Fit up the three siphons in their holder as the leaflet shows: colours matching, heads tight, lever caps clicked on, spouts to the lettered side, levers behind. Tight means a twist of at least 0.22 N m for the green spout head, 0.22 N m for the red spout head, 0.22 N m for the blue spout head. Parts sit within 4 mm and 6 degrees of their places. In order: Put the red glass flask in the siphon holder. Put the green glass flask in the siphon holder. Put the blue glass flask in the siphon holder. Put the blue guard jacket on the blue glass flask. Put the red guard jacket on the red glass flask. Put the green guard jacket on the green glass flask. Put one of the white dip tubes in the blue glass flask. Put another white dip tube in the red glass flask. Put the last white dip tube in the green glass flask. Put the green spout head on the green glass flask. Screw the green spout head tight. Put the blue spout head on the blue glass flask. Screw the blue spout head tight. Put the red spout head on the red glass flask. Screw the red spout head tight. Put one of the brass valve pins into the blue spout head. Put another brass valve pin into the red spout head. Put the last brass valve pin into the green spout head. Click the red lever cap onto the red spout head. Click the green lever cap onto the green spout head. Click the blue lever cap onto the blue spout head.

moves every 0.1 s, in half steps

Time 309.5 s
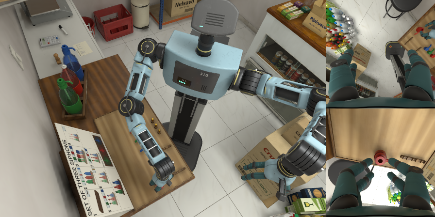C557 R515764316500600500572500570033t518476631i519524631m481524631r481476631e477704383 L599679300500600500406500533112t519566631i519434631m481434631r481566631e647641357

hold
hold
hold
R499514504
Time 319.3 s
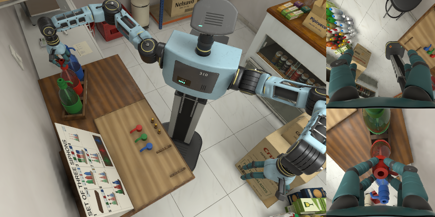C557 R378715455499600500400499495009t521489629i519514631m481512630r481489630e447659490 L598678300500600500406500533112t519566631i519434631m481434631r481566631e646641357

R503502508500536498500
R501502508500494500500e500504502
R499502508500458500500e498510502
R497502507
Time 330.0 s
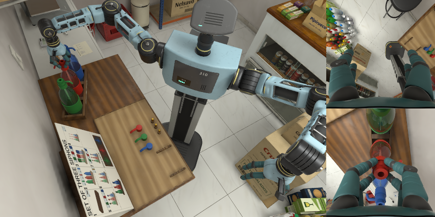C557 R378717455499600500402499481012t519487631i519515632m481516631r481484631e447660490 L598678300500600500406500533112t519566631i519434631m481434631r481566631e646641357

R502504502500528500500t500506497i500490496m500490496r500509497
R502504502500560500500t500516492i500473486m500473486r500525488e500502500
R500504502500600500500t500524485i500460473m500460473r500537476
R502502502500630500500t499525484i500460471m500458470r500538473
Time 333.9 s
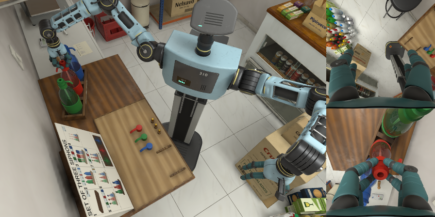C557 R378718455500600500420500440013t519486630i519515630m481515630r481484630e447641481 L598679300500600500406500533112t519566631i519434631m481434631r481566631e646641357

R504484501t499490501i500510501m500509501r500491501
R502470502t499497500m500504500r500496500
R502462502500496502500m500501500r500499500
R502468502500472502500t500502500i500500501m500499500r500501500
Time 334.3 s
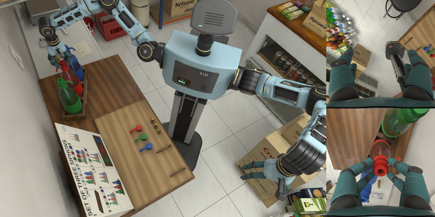C557 R378714455499600500420500440030t518477631i519524631m481523631r481477631e448640481 L598678300500600500406500533112t519566631i519434631m481434631r481566631e646641357

R502480502500442500500i500498500
R502492502500404500500
R500498502500376500500e497528519
R502500502500360500500
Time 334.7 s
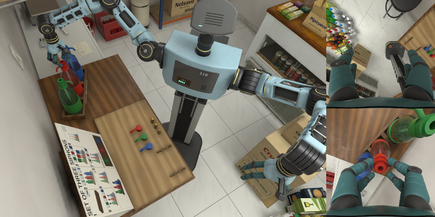C557 R378712455499600500446499416028t519479631i519522631m481522631r481478631e448641482 L598678300500600500406500533112t519566631i519434631m481434631r481566631e646641357

R502498502500352500500
R502498502500350500500
R502498502500348500500e494530513
R502500502500348500500
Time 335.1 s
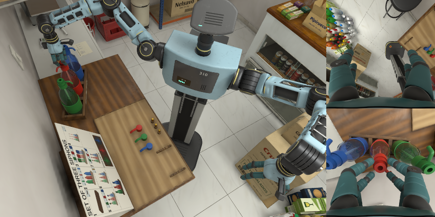C557 R378712455500600499535499406027t519479631i519522631m481522631r481478631e448646485 L598678300500600500406500533112t519566631i519434631m481434631r481566631e646641357

R502500502500348500500
R502500502500350500500
R502498502500350500500
R502498502500350502500e497524509
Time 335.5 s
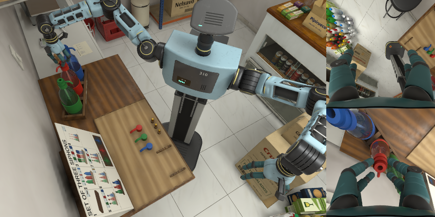C557 R378712455501600499594499465027t519479631i519522631m481522631r481478631e447649486 L598678300500600500406500533112t519566631i519434631m481434631r481566631e646641357

R502498502500348502500
R502498502500348502500
R502498502500348500500
R502500500500348500500
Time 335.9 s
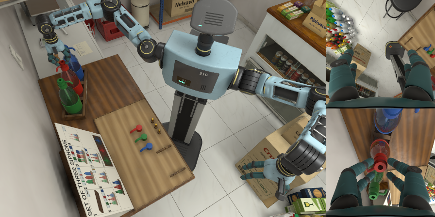C557 R378712455501600500593499538027t519479631i519522631m481522631r481478631e447653488 L598678300500600500406500533112t519566631i519434631m481434631r481566631e646641357

R502500502500348500500e499516504
R504498501500348502500
R504498501500348502500
R502498502500350500500e499516504
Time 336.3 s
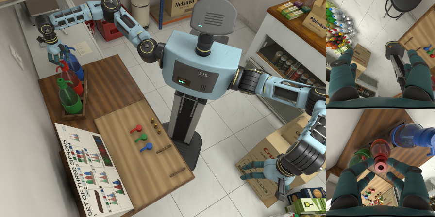C557 R378712455500600501522499598027t519479631i519522631m481522631r481478631e447655488 L598678300500600500406500533112t519566631i519434631m481434631r481566631e646641357

R502498502500350500500
R502498502500348500500
R502500502500352500500
R502500502500368500500e501512504
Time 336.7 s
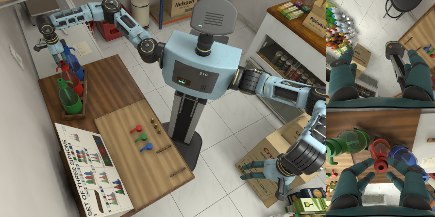C557 R378712455500600501442499581027t519479631i519522631m481522631r481478631e447657489 L598678300500600500406500533112t519566631i519434631m481434631r481566631e646641357

R502500502500390500500
R502512502500428500500
R502524502500462500500t500505500i500495500m500495500r500505500
R502530502
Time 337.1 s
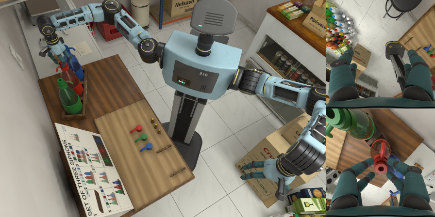C557 R378714455499600501410499544025t519480631i519521631m481521631r481479631e447658489 L598678300500600500406500533112t519566631i519434631m481434631r481566631e646641357

R502528502t500505500i500495500m500495500r500505500
R502520502t500505500i500495500m500495500r500505500
Rt500505500i500495500m500495500r500505500
R504506501t500500499i500495500m500499500r500505500
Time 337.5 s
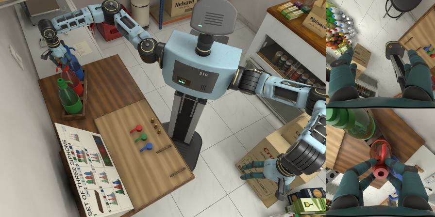C557 R378718455499600501410499543014t519485632i519516631m481517632r481485631e447659489 L598678300500600500406500533112t519566631i519434631m481434631r481566631e646641357

R502504502500504500500t500506498i500493498m500491497r500507498
R502506502500528500500t500517493i500476488m500474488r500522489
R502504502500558500500t500526486i500463475m500461475r500535477e498500498
R502504502500596500500t500528483i500459470m500458470r500538472
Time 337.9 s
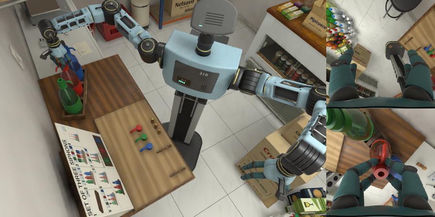C557 R378718455499600501416499554010t520488630i519514631m481514631r481488630e446659489 L598679300500600500406500533112t519566631i519434631m481434631r481566631e646641357

R502504500500624500500m500461471
R502504500500642500500e497494496
R502504500500650500500
R502506500500652500500
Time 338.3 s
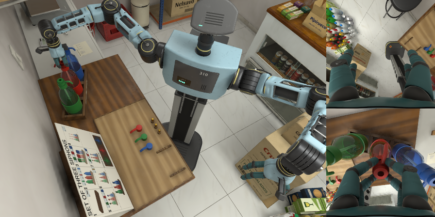C557 R378718456500600501472499596010t521488630i519514631m481512630r481488630e446658489 L598678300500600500406500533112t519566631i519434631m481434631r481566631e646641357

R502506500500652500500
R502506500500652500500e499492496
R502506502500654500500
R502506502500654500500
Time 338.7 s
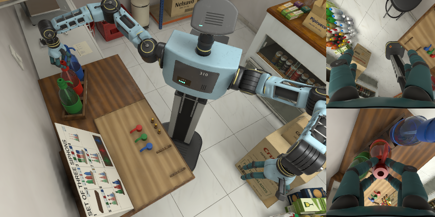C557 R378718455500600501554499584010t521488630i519514631m481512630r481488630e446656488 L598679300500600500406500533112t519566631i519434631m481434631r481566631e646641357

R502506502500654498500
R502506502500652498500e499488494
R502506502500652498500
R502506502500652500500
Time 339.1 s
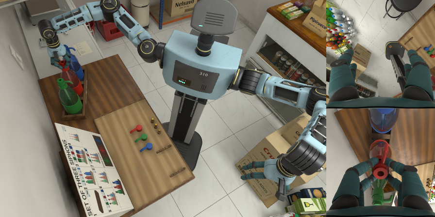C557 R378718455500600500599500515010t521488630i519514631m481512630r481488630e446653487 L598679300500600500406500533112t519566631i519434631m481434631r481566631e646641357

R502506502500654498500
R502508502498654498500e501484494
R502508502498654498500e501486494
R504508501500652500500e501486494
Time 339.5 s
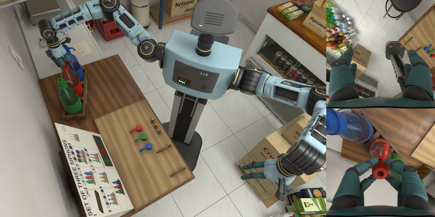C557 R378719455500600500576500435009t521488630i519514631m481512630r481488630e446650486 L598679300500600500406500533112t519566631i519434631m481434631r481566631e646641357

R504508501500652498500
R504508501498652498500
R502508502498654500500
R502508502498654500500
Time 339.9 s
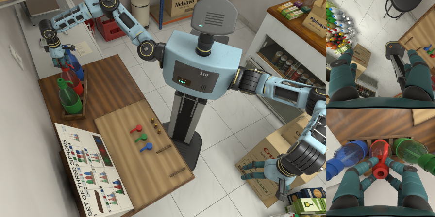C557 R378719455499600500502500400009t521488630i519514631m481512630r481488630e447647484 L598679300500600500406500533112t519566631i519434631m481434631r481566631e646641357

R502510502498650500500e500478486
R502510500498634500500e500484488
R502510500498612500500
R502510500498576498500
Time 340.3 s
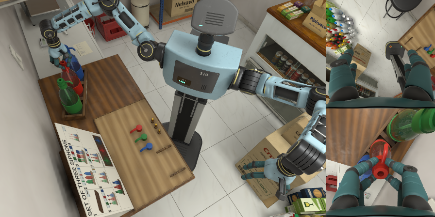C557 R378719456499600500433499425009t521488630i519514631m481512630r481488630e447643482 L598679300500600500406500533112t519566631i519434631m481434631r481566631e646641357

hold
R502510498
hold
hold
hold
